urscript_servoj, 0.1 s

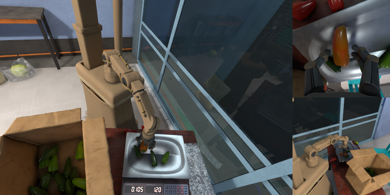R joints 16 78 42 -20 71 -63, 472 -114 120, 0 0 -100, 89 46 0, 48, tips 0 -32 122, 10 31 123, -10 31 123. Torso joints 316. Camera 606 -394 825, -38 56 -73, 73 67 14
servoj([0.2724, 1.3566, 0.7321, -0.3412, 1.2425, -1.0974])
rq_move(139)
set_thumb([0.000, -0.032, 0.122])
set_index([0.010, 0.031, 0.123])
set_middle([-0.010, 0.031, 0.123])
set_torso([0.316])

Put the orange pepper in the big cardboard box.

servoj([0.2731, 1.3658, 0.7222, -0.3409, 1.2419, -1.0983])
rq_move(161)
set_thumb([0.000, -0.027, 0.122])
set_index([0.010, 0.026, 0.123])
set_middle([-0.010, 0.026, 0.123])
